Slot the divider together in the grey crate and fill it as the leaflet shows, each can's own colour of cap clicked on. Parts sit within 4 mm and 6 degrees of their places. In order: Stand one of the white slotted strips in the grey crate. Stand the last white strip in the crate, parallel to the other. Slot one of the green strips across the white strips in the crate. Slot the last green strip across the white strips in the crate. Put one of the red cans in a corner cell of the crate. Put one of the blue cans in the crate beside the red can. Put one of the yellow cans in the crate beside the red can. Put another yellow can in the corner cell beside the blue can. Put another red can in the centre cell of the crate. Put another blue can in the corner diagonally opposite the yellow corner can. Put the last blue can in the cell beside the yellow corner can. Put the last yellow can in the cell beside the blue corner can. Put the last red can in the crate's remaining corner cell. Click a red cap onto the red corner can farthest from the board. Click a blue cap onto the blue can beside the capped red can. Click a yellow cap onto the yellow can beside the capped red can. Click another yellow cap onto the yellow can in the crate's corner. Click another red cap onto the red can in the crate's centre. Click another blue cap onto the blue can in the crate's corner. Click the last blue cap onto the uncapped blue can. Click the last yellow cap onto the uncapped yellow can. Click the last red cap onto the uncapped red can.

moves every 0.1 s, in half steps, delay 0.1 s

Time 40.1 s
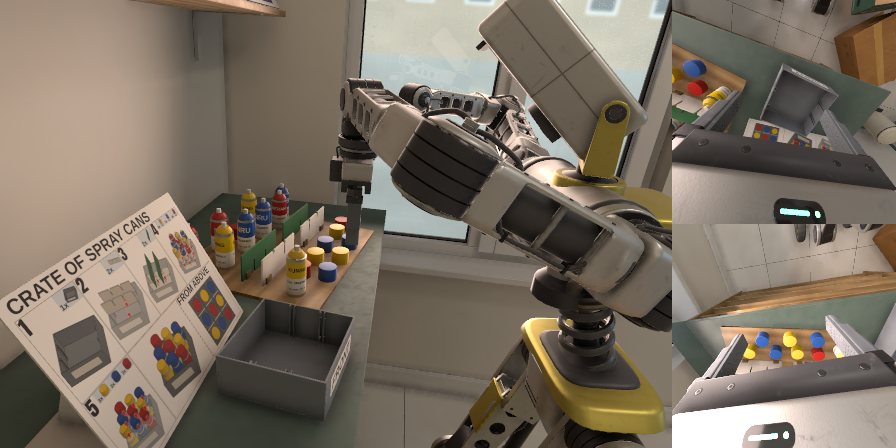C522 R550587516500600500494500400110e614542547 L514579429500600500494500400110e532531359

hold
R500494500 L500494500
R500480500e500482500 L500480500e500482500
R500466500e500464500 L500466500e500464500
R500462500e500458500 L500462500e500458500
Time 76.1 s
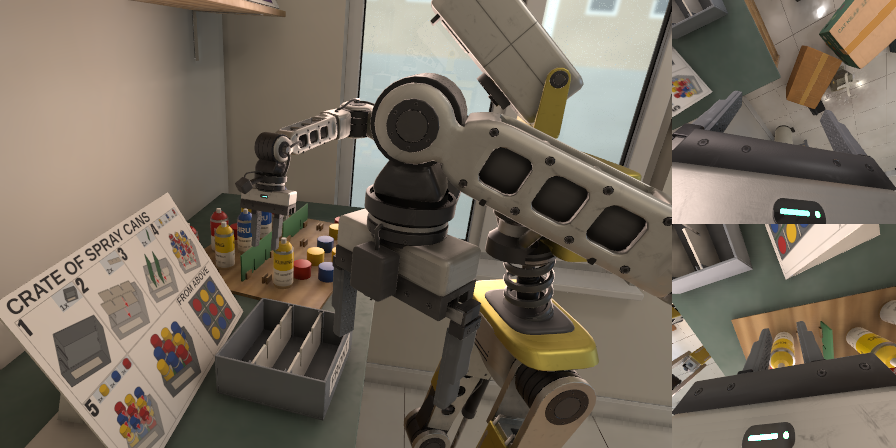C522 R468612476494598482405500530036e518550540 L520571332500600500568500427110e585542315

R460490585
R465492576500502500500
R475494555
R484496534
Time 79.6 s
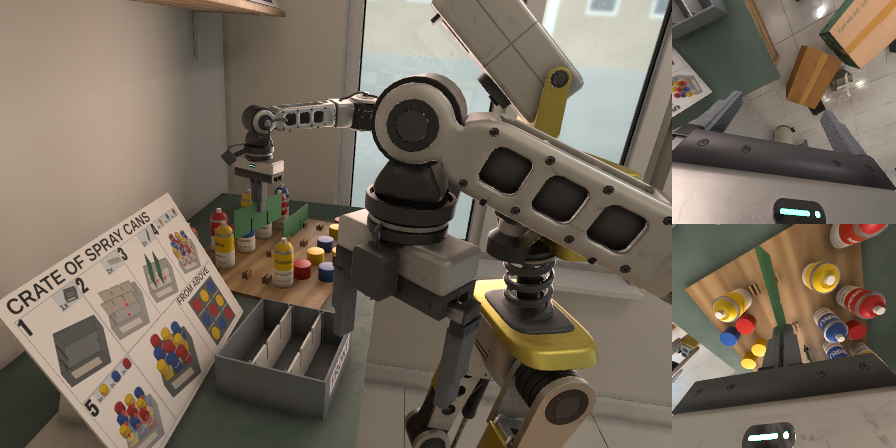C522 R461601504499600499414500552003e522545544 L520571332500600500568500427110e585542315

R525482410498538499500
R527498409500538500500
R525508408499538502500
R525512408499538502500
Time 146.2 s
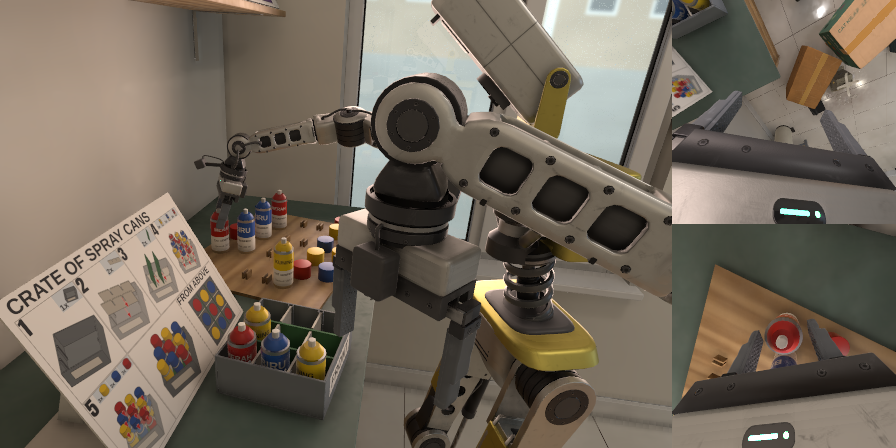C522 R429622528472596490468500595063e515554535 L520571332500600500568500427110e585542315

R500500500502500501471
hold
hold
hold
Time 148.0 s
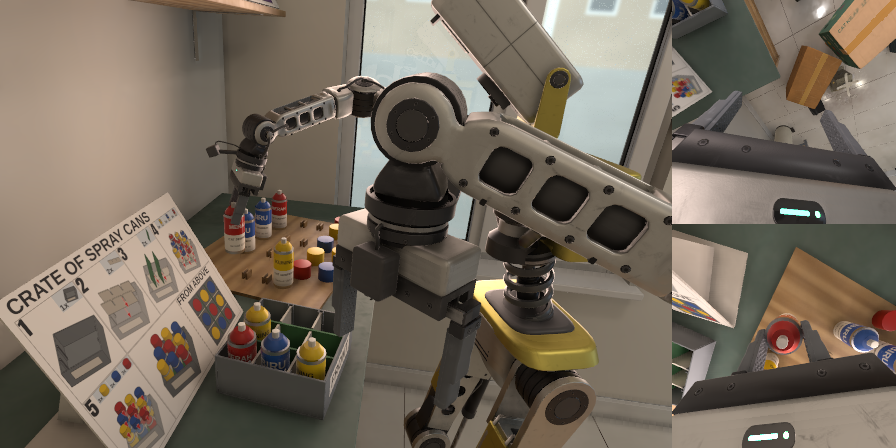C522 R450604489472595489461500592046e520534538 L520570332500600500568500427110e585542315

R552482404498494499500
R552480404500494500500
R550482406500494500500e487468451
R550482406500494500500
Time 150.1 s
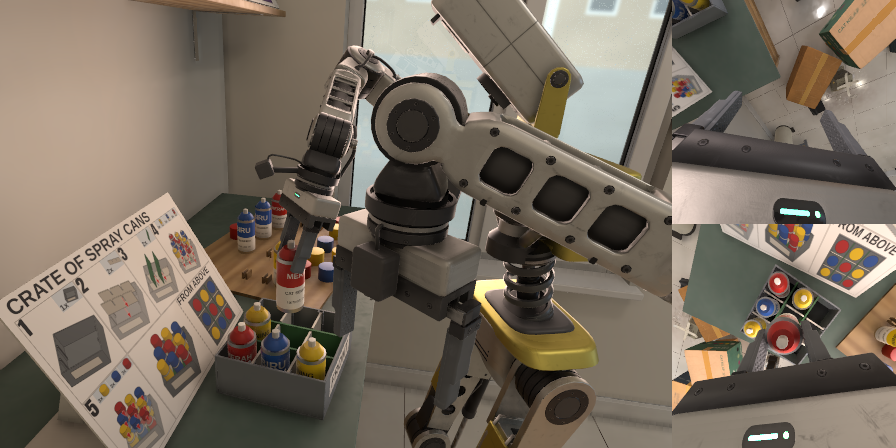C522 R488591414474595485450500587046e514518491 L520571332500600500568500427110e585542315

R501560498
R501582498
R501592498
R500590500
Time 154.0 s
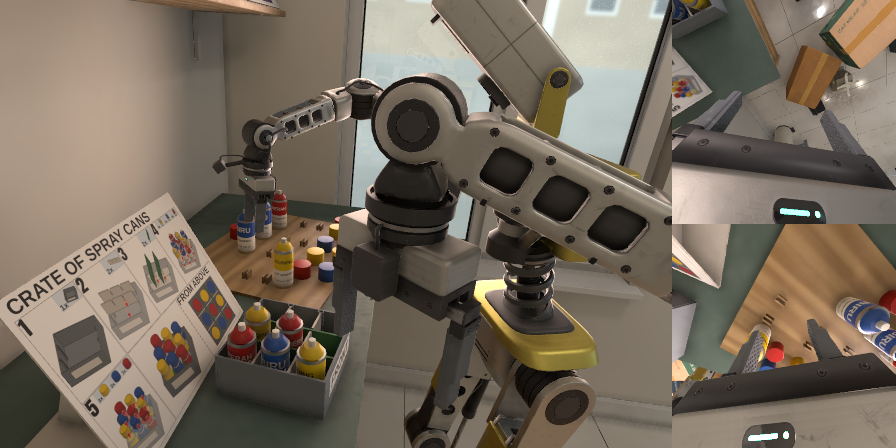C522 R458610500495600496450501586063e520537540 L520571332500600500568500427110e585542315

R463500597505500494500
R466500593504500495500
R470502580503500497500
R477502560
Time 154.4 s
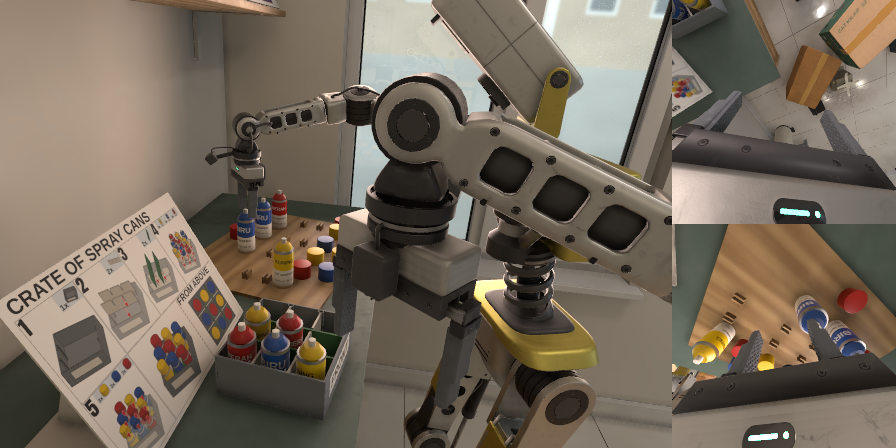C522 R450610521500600499450501586063e519541540 L520571332500600500568500427110e585542315

R484500536
R493498517
hold
hold
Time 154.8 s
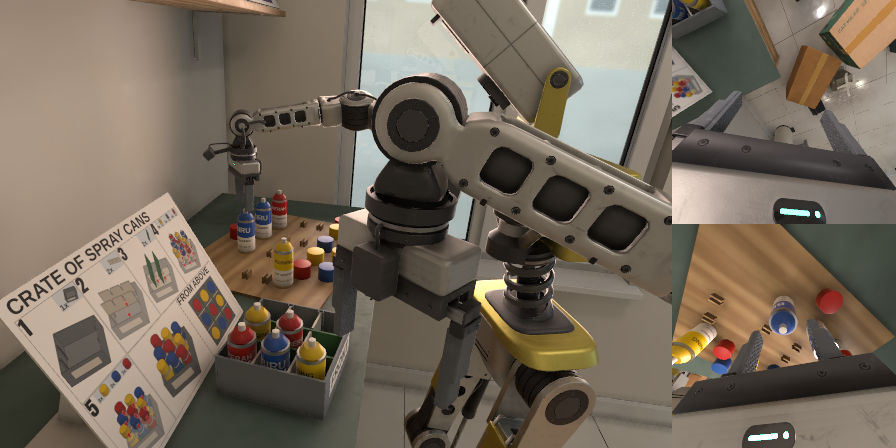C522 R447610530500600499450501586063e518544538 L520571332500600500568500427110e585542315

hold
hold
R501514498
R504530498
R506548500
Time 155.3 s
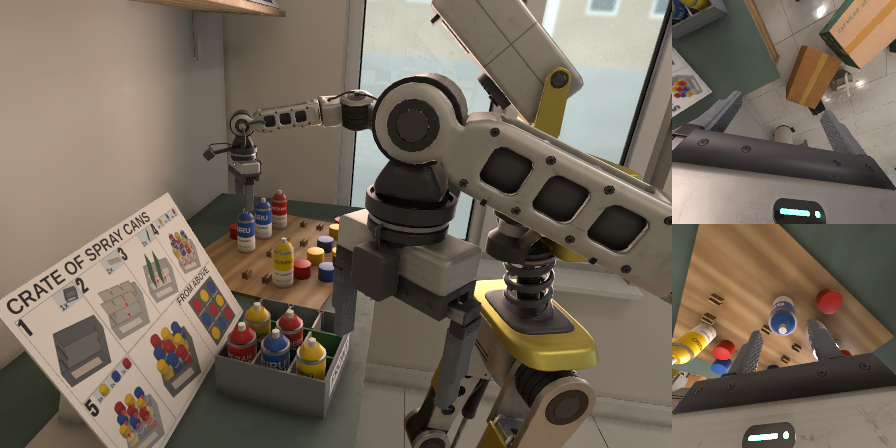C522 R447611530500600500450500586063e518544538 L520571332500600500568500427110e585542315

R504558501
R503548500
R500530500
R500512500502502501500
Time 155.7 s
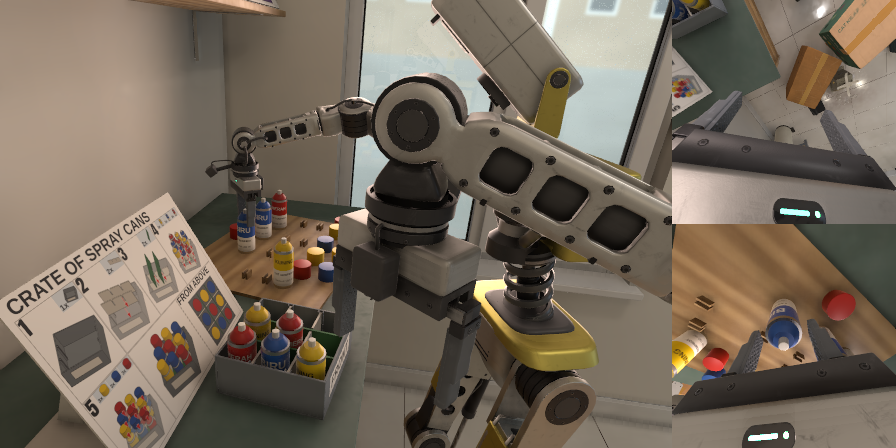C522 R448621530500600500450500586063e517549539 L520571332500600500568500427110e585542315

hold
R500500500500500500500
hold
R500500500500500500471
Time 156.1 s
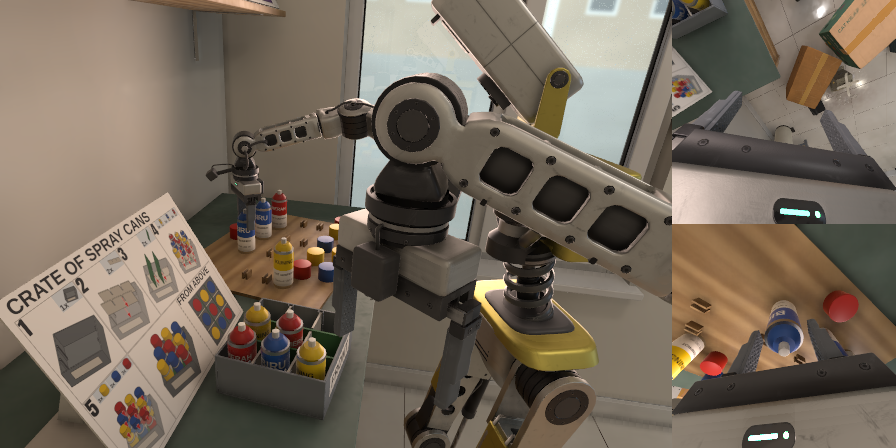C522 R448623530500600500450500587063e517549539 L520571332500600500568500427110e585542315

R500500500
hold
hold
hold
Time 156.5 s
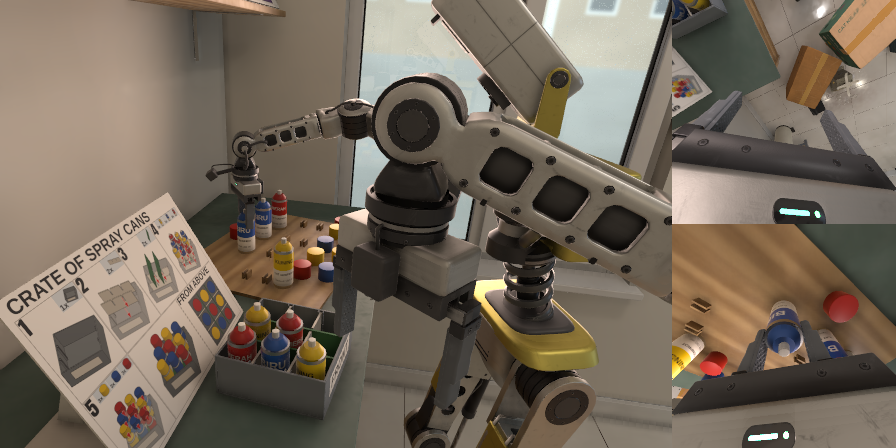C522 R448623530500600500450500587046e517549539 L520571332500600500568500427110e585542315

hold
R500482500
R501462496
R508442473
R518436444e509454502
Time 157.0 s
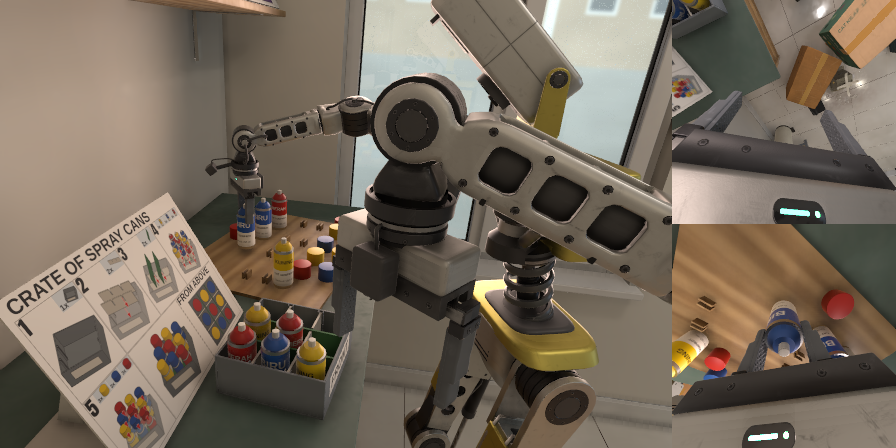C522 R448618529500600500450500587046e518548539 L520571332500600500568500427110e585542315

R524448420
R532466406
R533476401
R532476400
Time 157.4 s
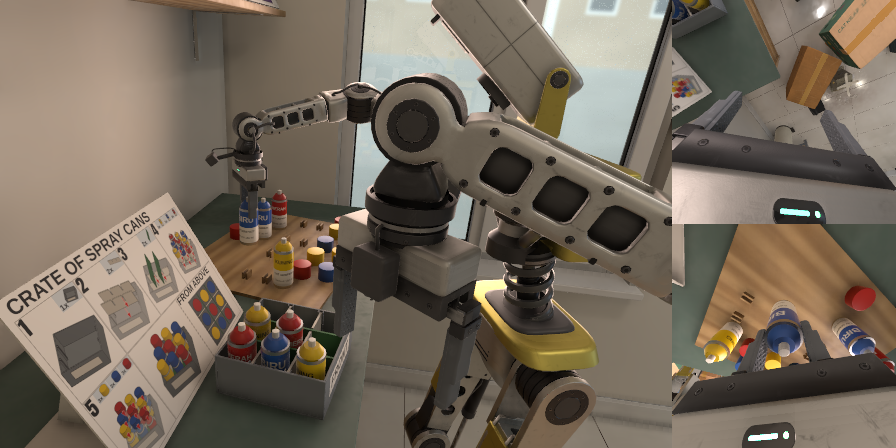C522 R455607508499600500450499587046e519538538 L520571332500600500568500427110e585542315

R533476399
R533478399
R532478400e486476461
R533478401e484474454
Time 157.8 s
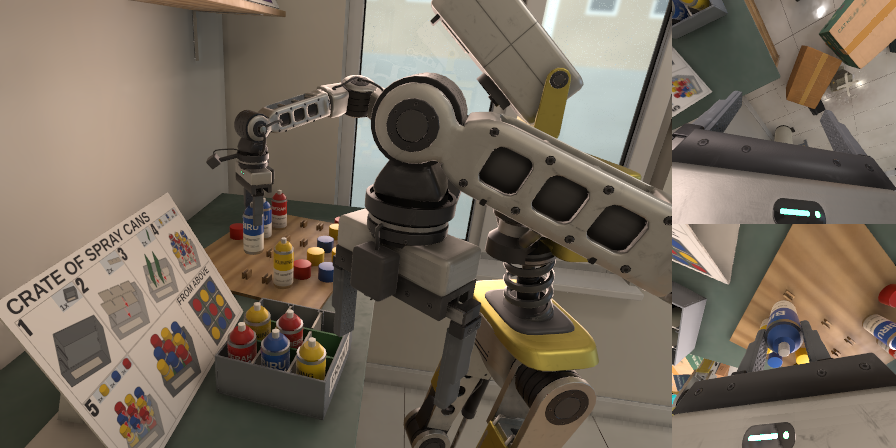C522 R462602486500600500450499587046e516533531 L520570332500600500568500427110e585542315

R534478400e484480451
R533478399e485480444
R532478400e486480440
R533478401e486484437
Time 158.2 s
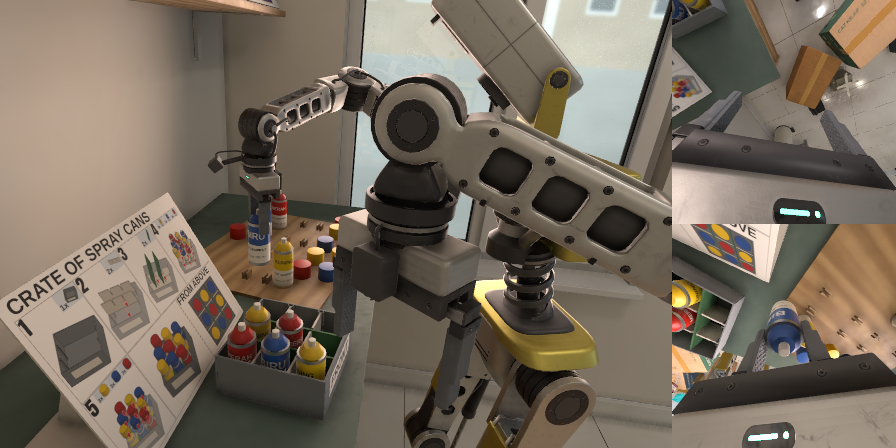C522 R469598464500600500450499587046e513529519 L520571332500600500568500427110e585542315

R533478401e489486434
R533480401e492486430
R529480409e495488432
R524482420e497492439
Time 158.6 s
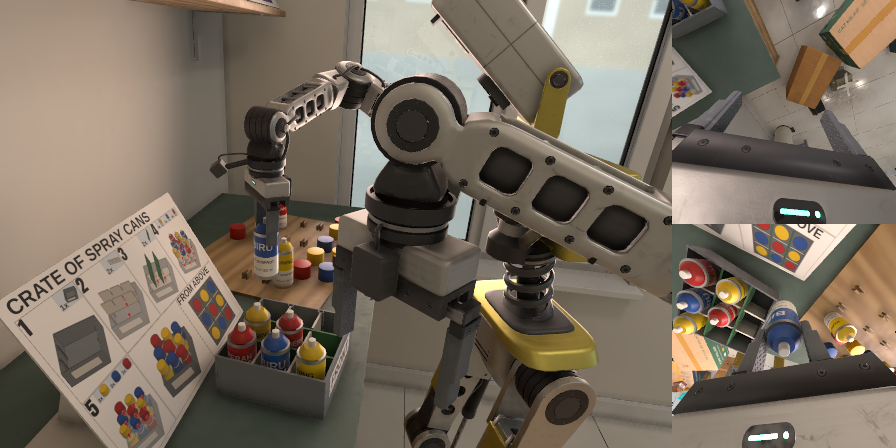C522 R475594445500600501450499587046e511526508 L520571332500600500568500427110e585542315

R518488444e500496457
R512492468e501498474
R503496487e501498490
R500498497
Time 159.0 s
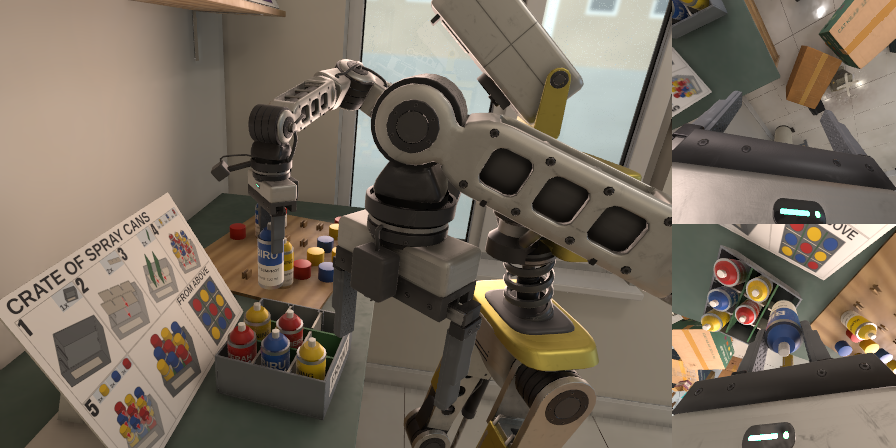C522 R478592434500600500450500587046e511525498 L520571332500600500569500427110e585542315

hold
hold
hold
R502514501
R502532501500498500500
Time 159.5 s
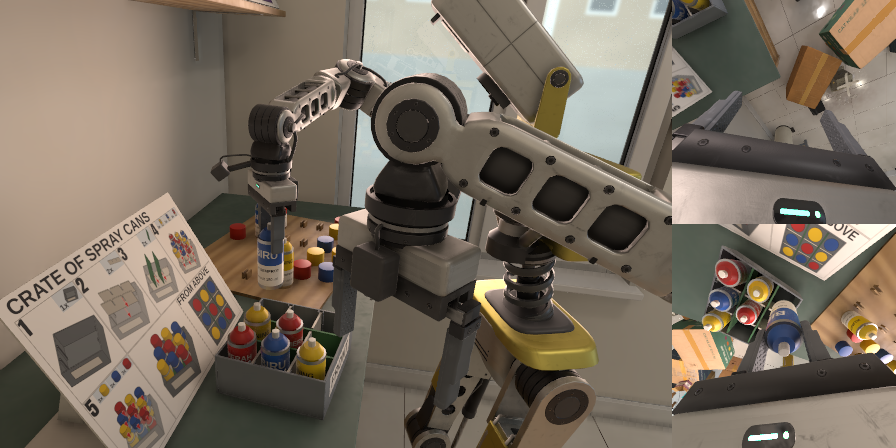C522 R478592434500600500450500587046e510525497 L520571332500600500568500427110e585542315

R500560500
R500582500
R500590500
R501588498
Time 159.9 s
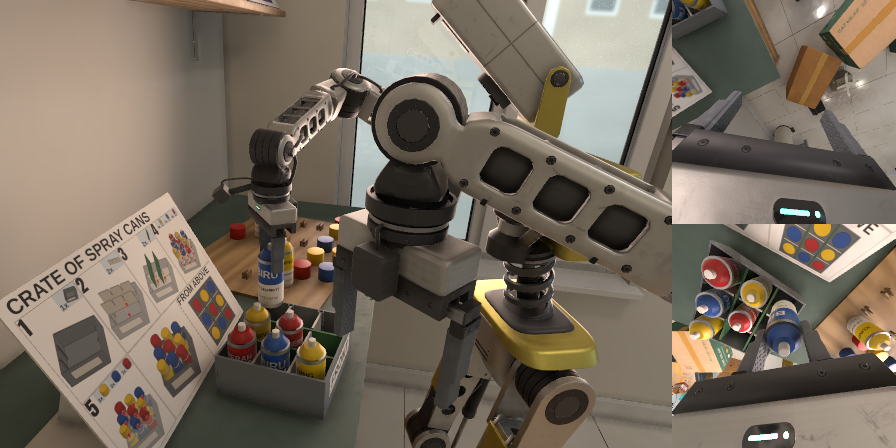C522 R478607434500600500450500586046e507533496 L520571332500600500568500427110e585542315

R503572500
R500554500
R500536500
R500524500
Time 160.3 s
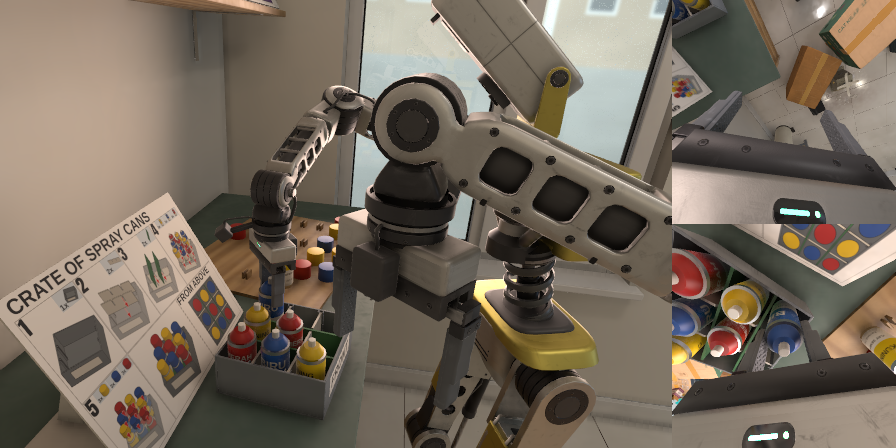C522 R479622434500600500450500586046e506540495 L520571332500600500568500427110e585542315

R500514500
hold
R500500500
hold
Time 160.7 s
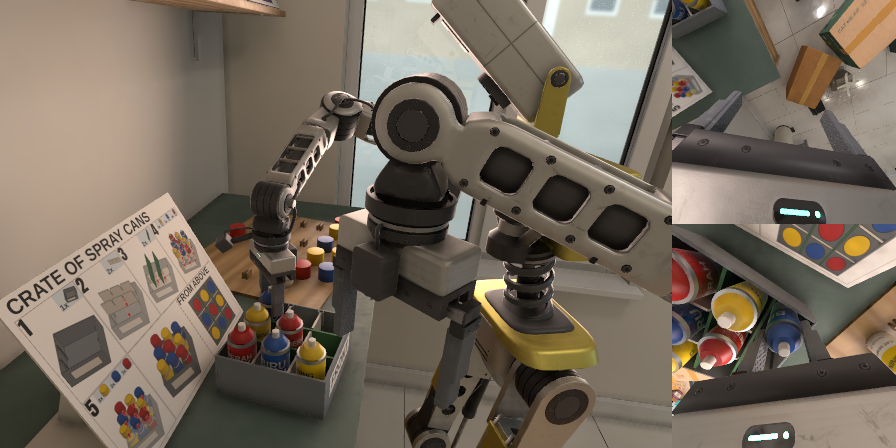C522 R479624434500600500450500586046e506541494 L520571332500600500568500427110e585542315

hold
R500500500498500499510
hold
R500500500500500500500
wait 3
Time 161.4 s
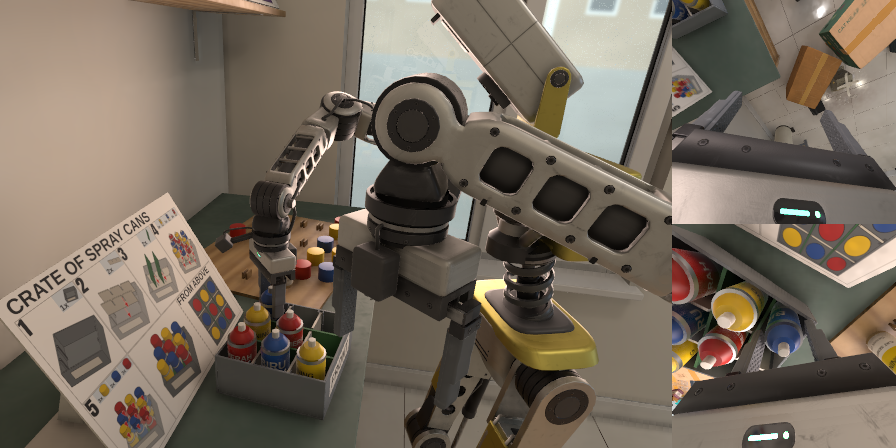C522 R478624434500600500450500586056e506541495 L520571332500600500568500427110e585542315

R500484500
R500462503500500500507
R495438517e508460521
R492428536
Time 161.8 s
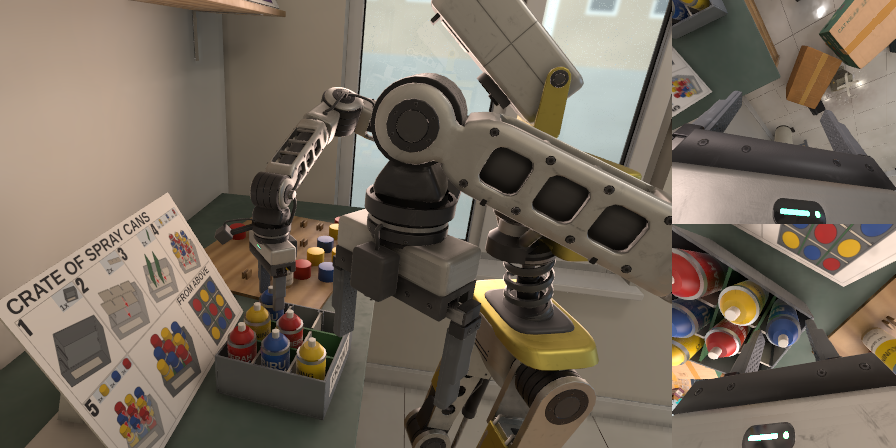C522 R478617435500600500450500586063e507537497 L520571332500600500568500427110e585542315

R487446566
R483474592
R480492605
R480496605
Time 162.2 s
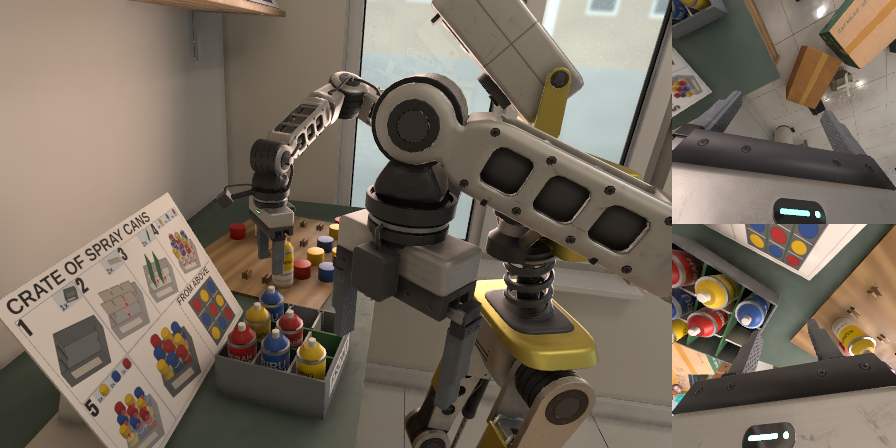C522 R475609451500600500450500586063e509532508 L520571332500600500568500427110e585542315

R479496603
R479496603e524500569
R480498605e528498565
R479498603
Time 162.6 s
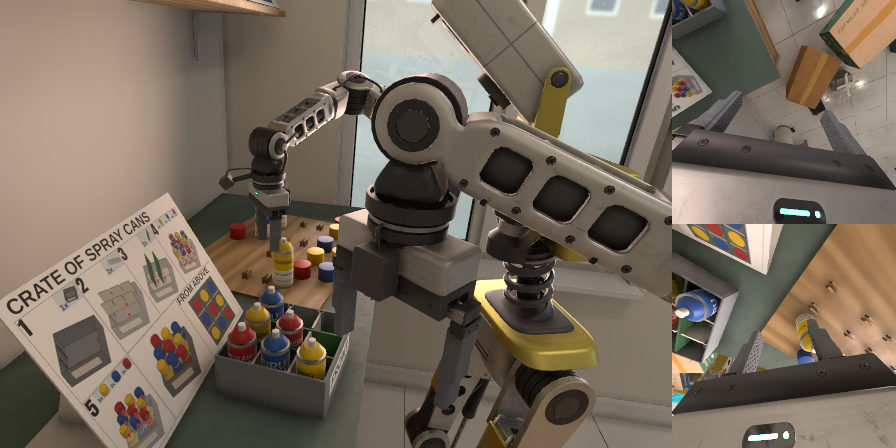C522 R471608474500600499450500586063e514532526 L520571332500600500568500427110e585542315

R479496603
R480496605
R479496603
R480498602e527528548
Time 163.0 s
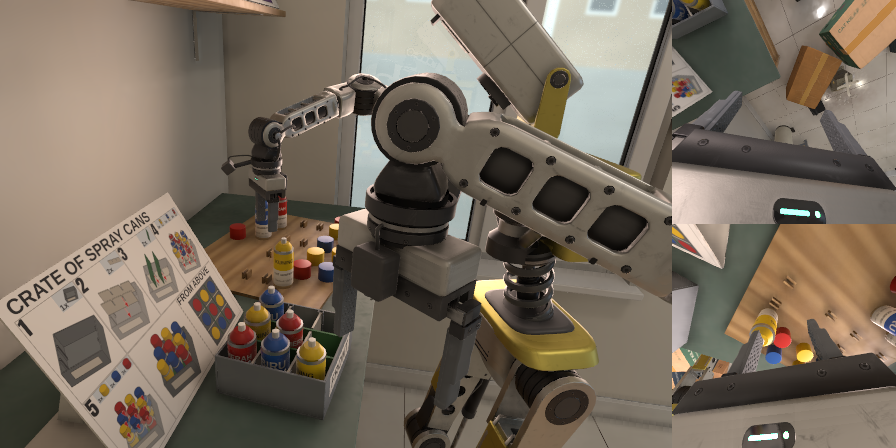C522 R466607500500600499450501586063e522535542 L520571332500600500568500427110e585542315

R479498603e525526541
R479498606
R479496603
R480496602
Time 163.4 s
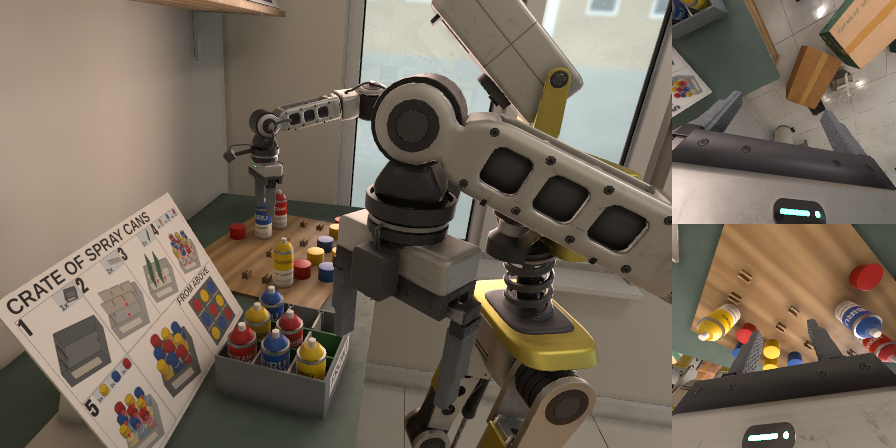C522 R462606523500600499450501586063e528540549 L520571332500600500568500427110e585542315

R480498605
R480502602
R481506595
R483508583
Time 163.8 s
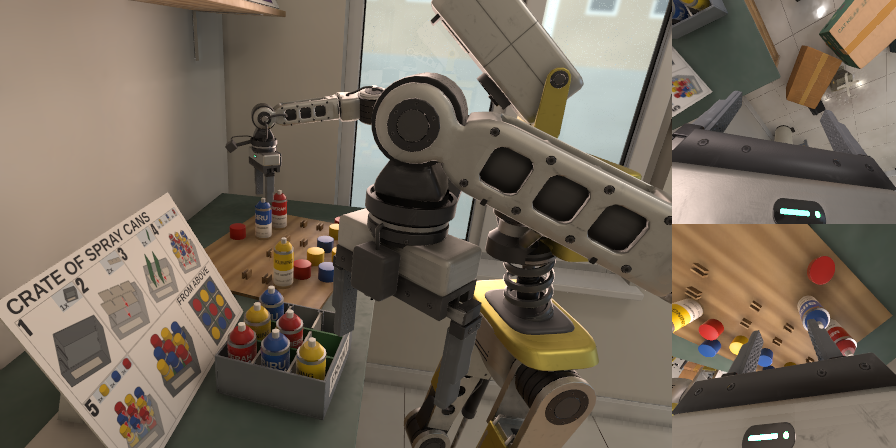C522 R457607545500600499450501586063e529543551 L520571332500600500568500427110e585542315

R488512556
R492514530
R497508513
hold
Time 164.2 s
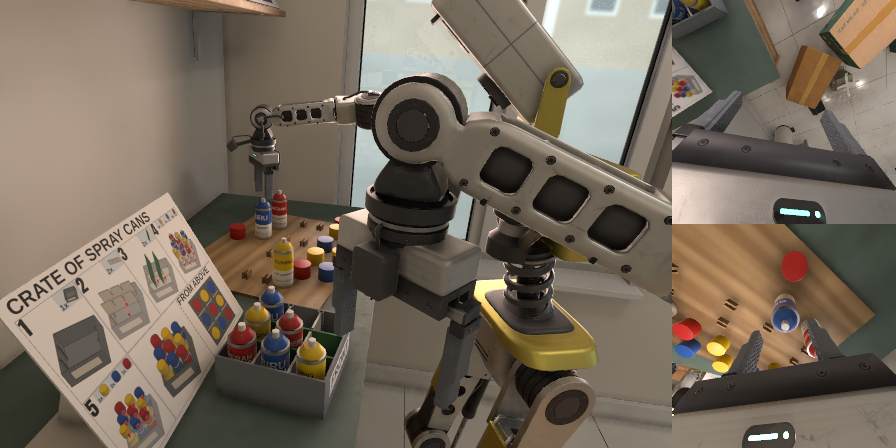C522 R456609554500600500450501586063e527545550 L520571332500600500568500427110e585542315

R500500500
hold
hold
R498514499
R498532499
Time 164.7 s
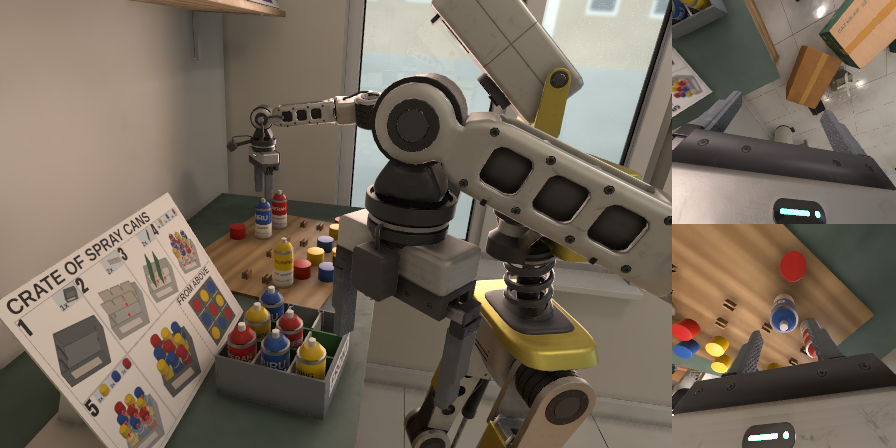C522 R456610554500600500450500586063e527546550 L520571332500600500568500427110e585542315

R500550500
R500558500e494516495
R500548500
R500530500502500501500
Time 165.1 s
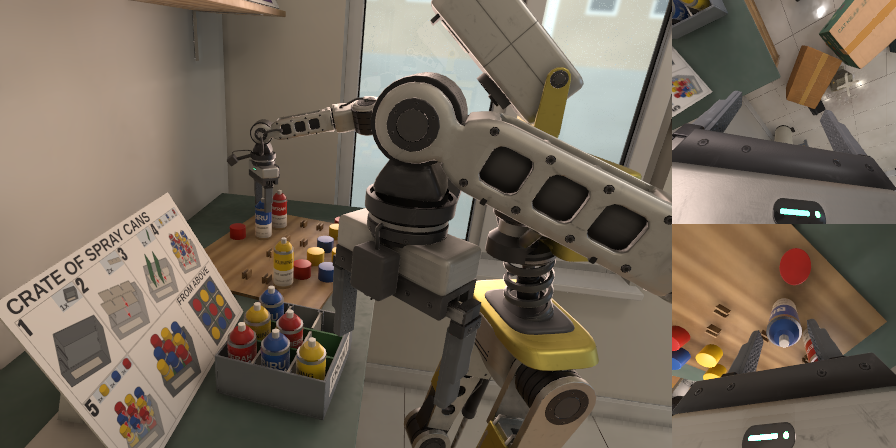C522 R456621554500600500450500586063e525549549 L520570332500600500568500427110e585542315

R500512500
hold
R500500500
R500500500500500500471
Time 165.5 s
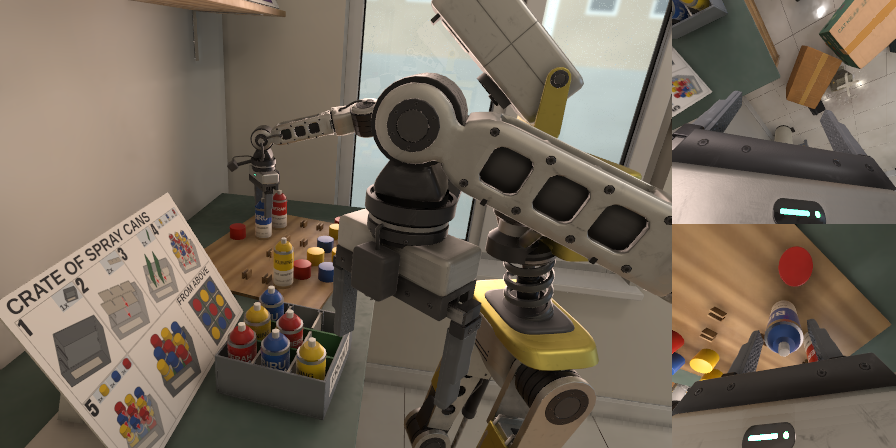C522 R456623554500600500450499586063e526550549 L520571332500600500568500427110e585542315

hold
hold
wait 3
R500484500
R503464497
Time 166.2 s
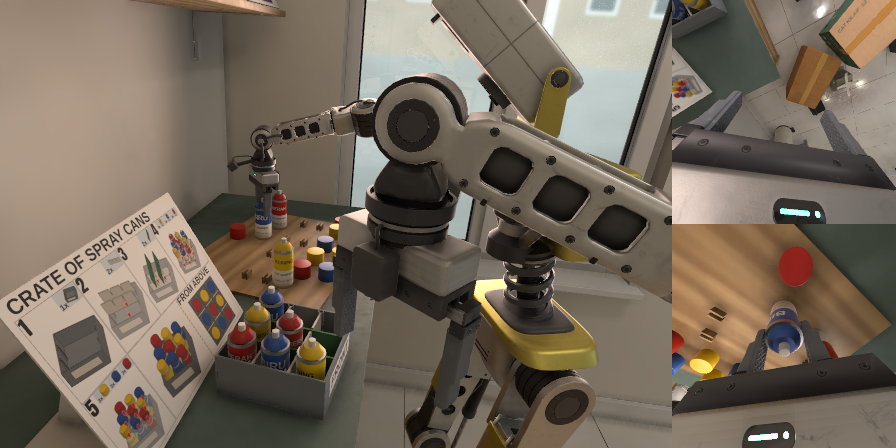C522 R456623554500600500450499586046e526550549 L520571332500600500568500427110e585542315

R517446478
R537438458
R554452438
R565474426
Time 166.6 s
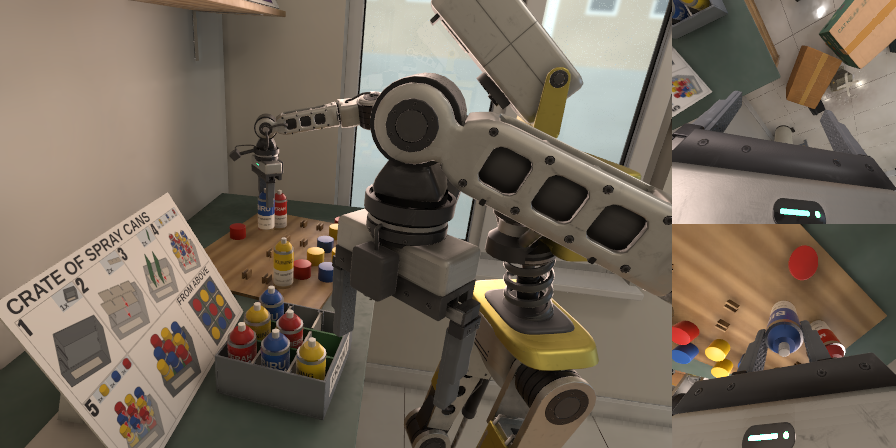C522 R460613549499600501450499586046e531545554 L520571332500600500568500427110e585542315

R569486422
R567486420
R567486420
R565486419
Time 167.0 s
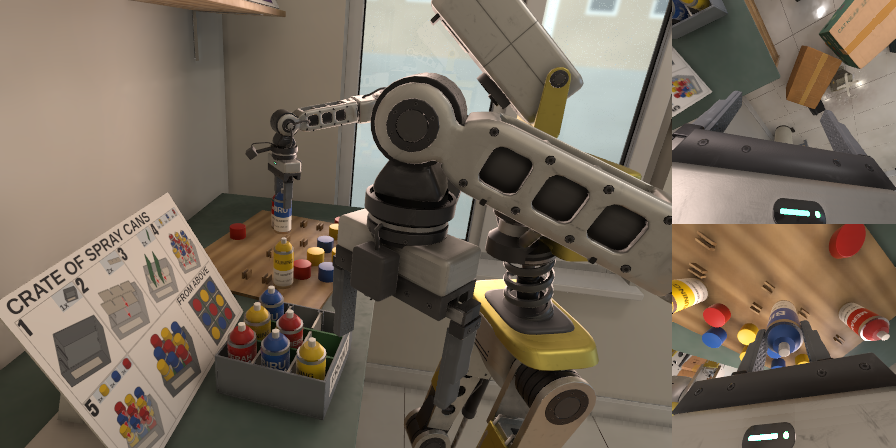C522 R474608532499600501450499586046e540543560 L520571332500600500568500427110e585542315

R562486416
R559486414
R556486411
R552486407
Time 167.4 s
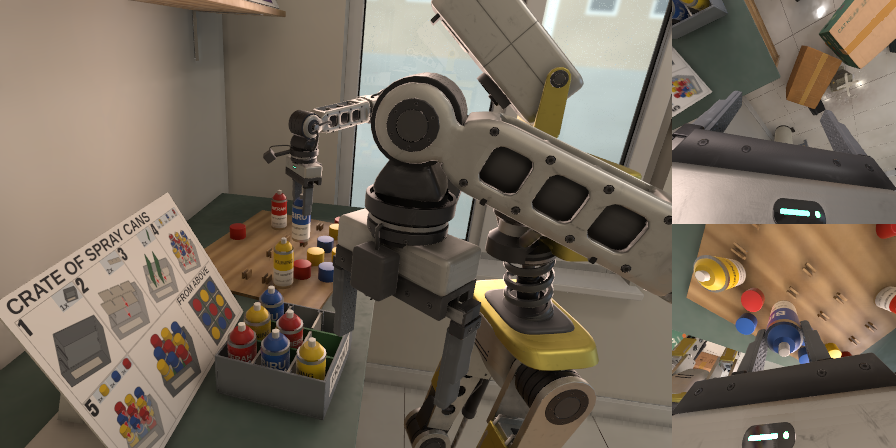C522 R489605512499600501450499586046e541542560 L520571332500600500568500427110e585542315

R548486406498502499500
R543486405
R537486403e450466448
R532486400e446462437
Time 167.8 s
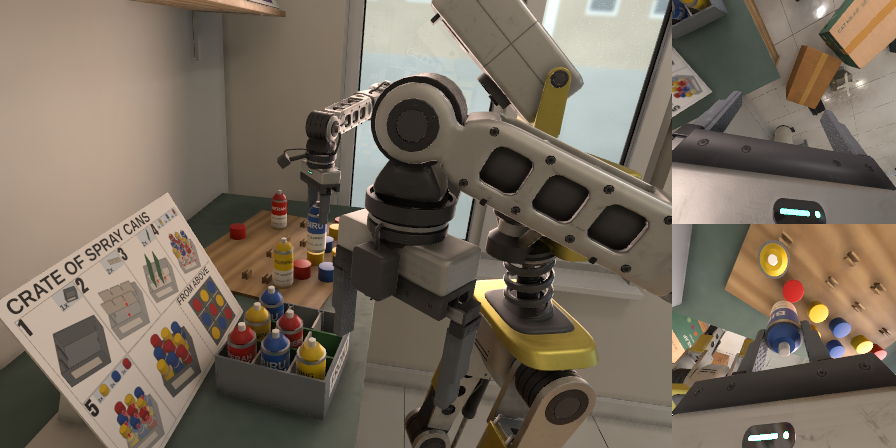C522 R498602493499600501450499587046e534539555 L520571332500600500568500427110e585542315

R527484399e446466428
R522484399498500499500e447470421
R516486397e450472414
R511486396e456476408
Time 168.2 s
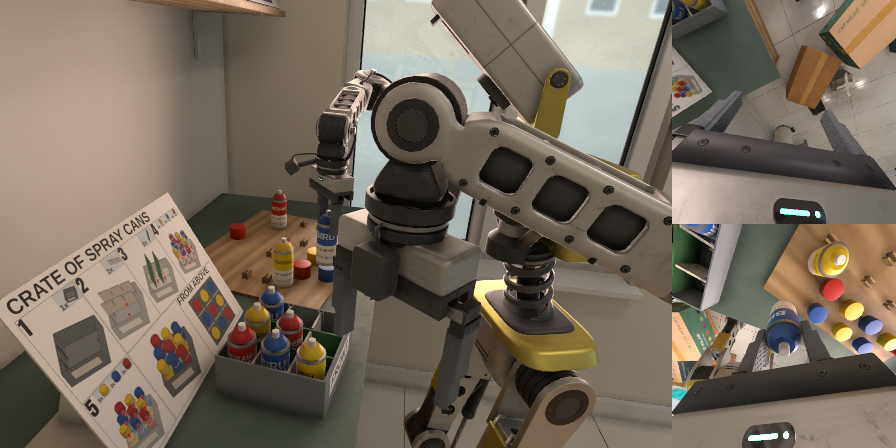C522 R505599468500600500451500587046e519529534 L520570332500600500568500427110e585542315

R507486397e461482405
R502486398e468484403
R497486397
R496486395
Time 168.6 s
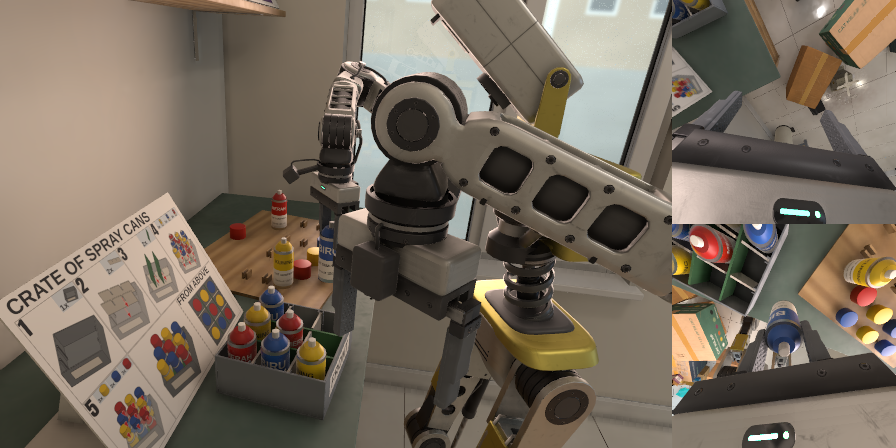C522 R505596445500600500451500587046e512526513 L520570332500600500568500427110e585542315

R497486397
R496486398
R495486405
R494488415
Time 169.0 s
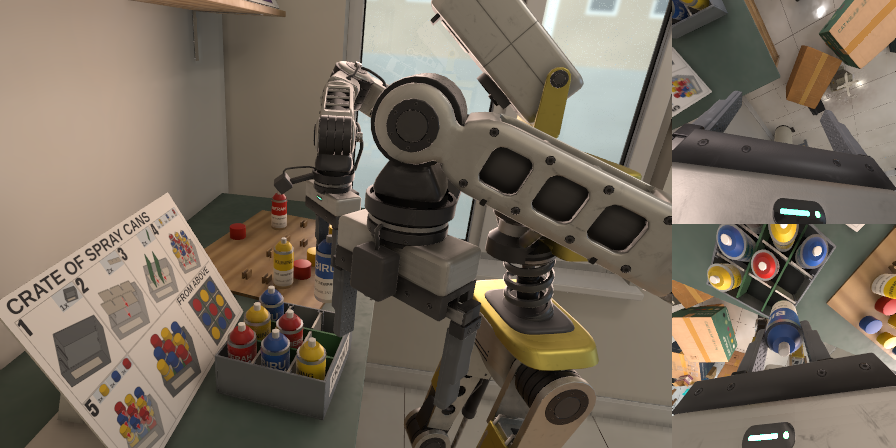C522 R505593425500600500451500587046e510526496 L520571332500600500568500427110e585542315

R496492438
R499496462
R499496483
R498498496
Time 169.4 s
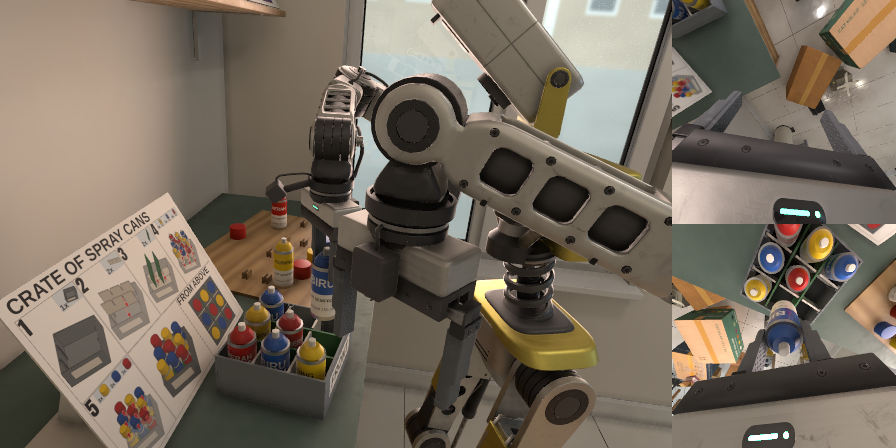C522 R504592411500600500451500587046e511527482 L520571332500600500568500427110e585542315

hold
hold
hold
R499514502
R500532503
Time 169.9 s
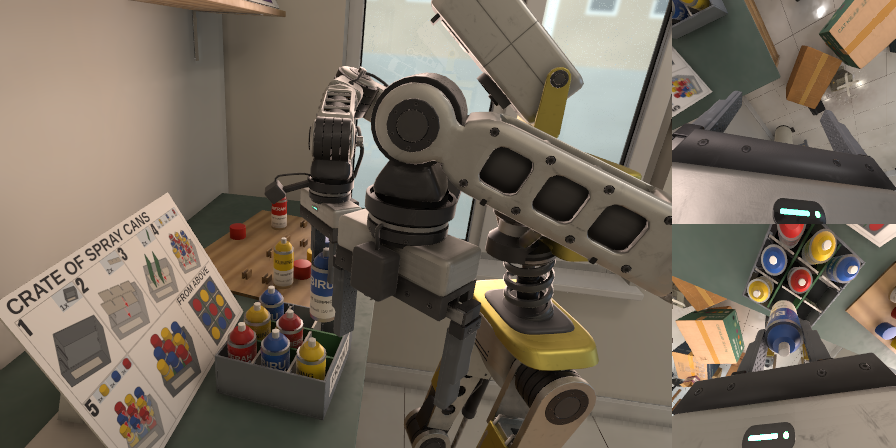C522 R504592410500600500450500587046e511527482 L520571332500600500568500427110e585542315

R502560501
R500582500
R500592500
R500588500e493538486
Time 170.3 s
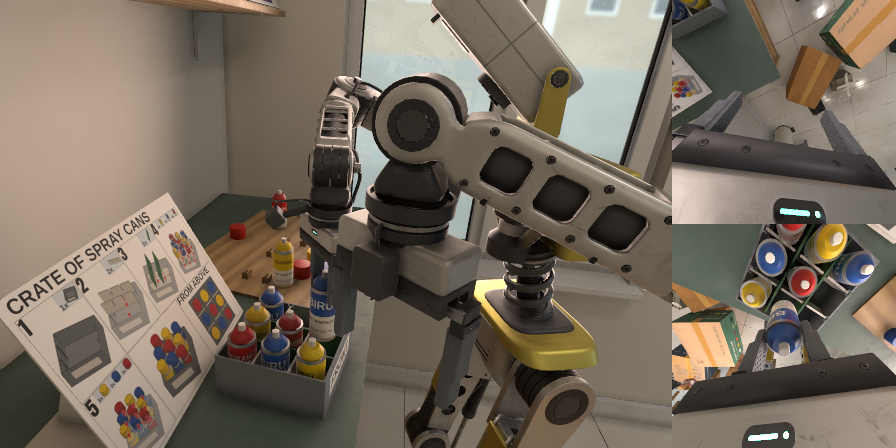C522 R504607411500600500451500587046e509536480 L520571332500600500568500427110e585542315

R500572500
R500552500
R500536500
R500526500
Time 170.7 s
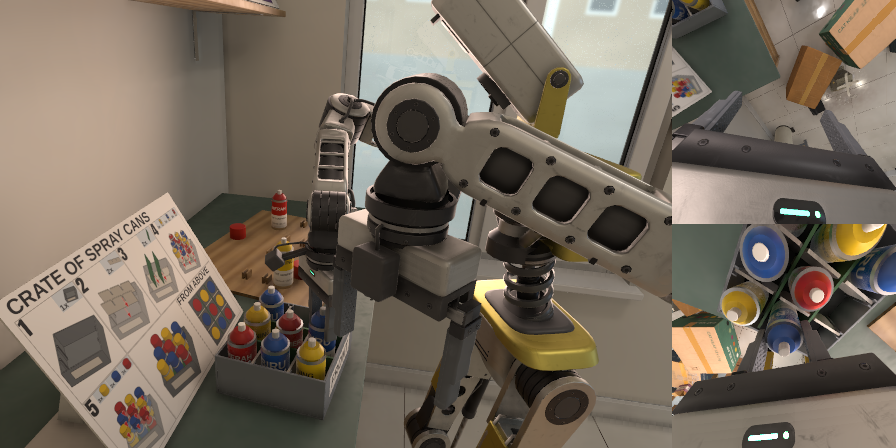C522 R504622411500600500450500587046e508542478 L520571332500600500569500427110e585542315

R500514500
R500504500
R500500500
hold
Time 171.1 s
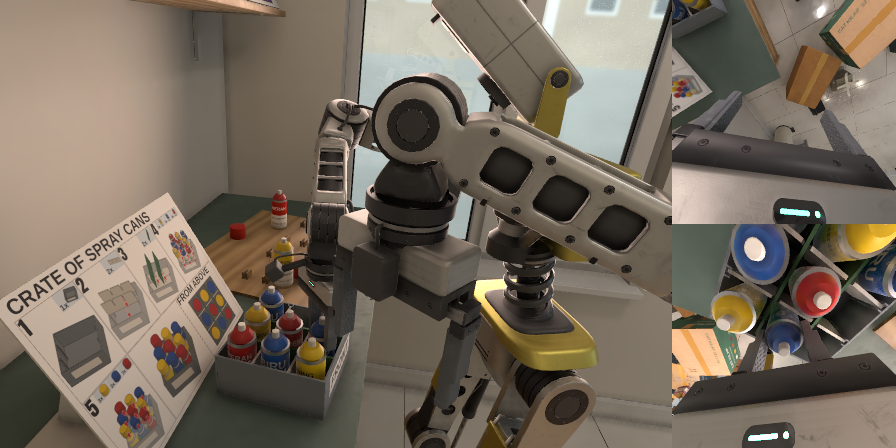C522 R504624411500600500451500587046e508543478 L520571332500600500568500427110e585542315

hold
R500502500500500500510
hold
hold
hold
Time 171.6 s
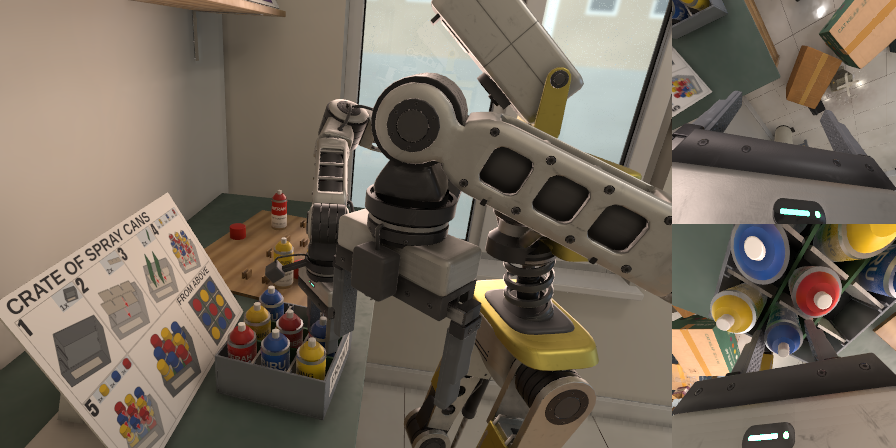C522 R504624411500600500451500587056e508543478 L520571332500600500568500427110e585542315

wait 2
R500484500
R500464503500500500507
R497440513
R491428529
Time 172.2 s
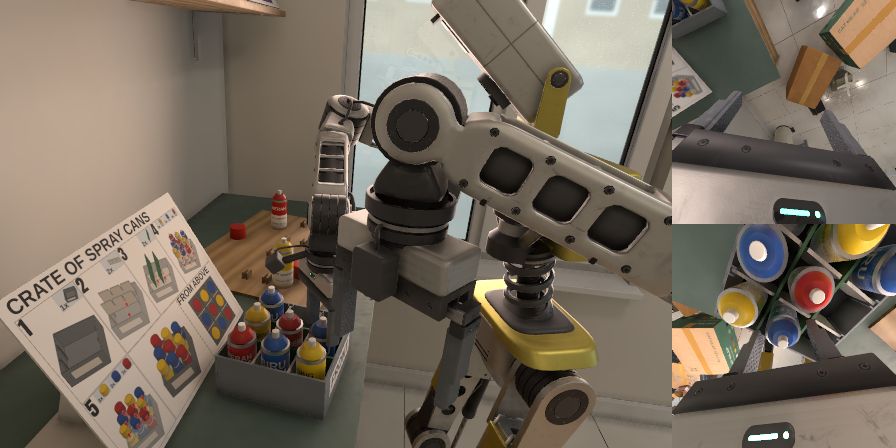C522 R503617412500600500451500587063e508539480 L520571332500600500568500427110e585542315

R480444557
R471470581
R468486594
R467494596
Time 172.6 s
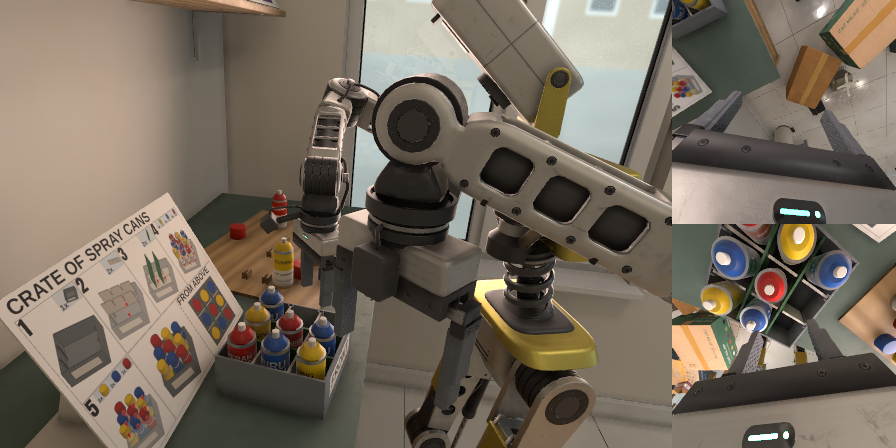C522 R499609425500600500451500587063e508534492 L520571332500600500568500427110e585542315

R467496596
R468496594e513494586
R467496596e518494582
R467494596
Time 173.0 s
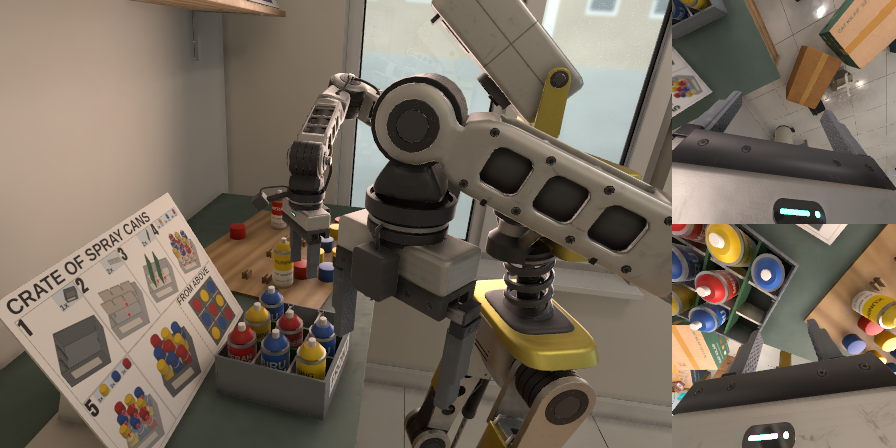C522 R491607449500600500451500587063e510532516 L520571332500600500568500427110e585542315

R467496596
R467496596
R468498594
R469500593
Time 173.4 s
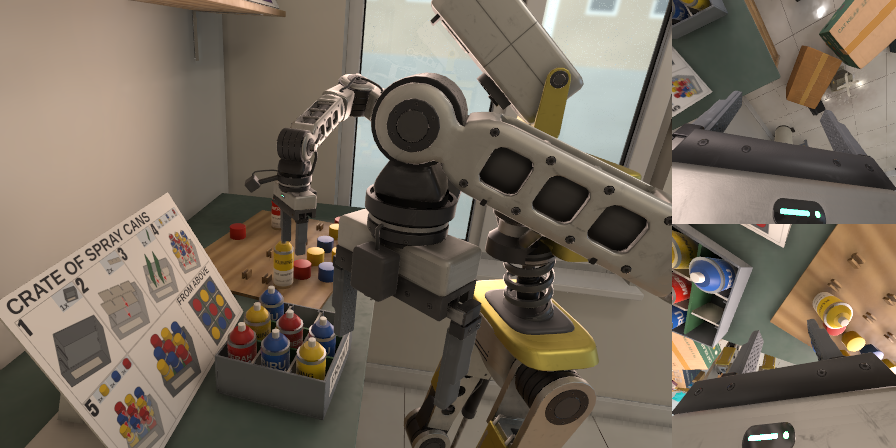C522 R485607468500600500450500587063e515534529 L520571332500600500568500427110e585542315

R470504586
R474508573e524508540
R483512546e516506524
R492512525e508504512
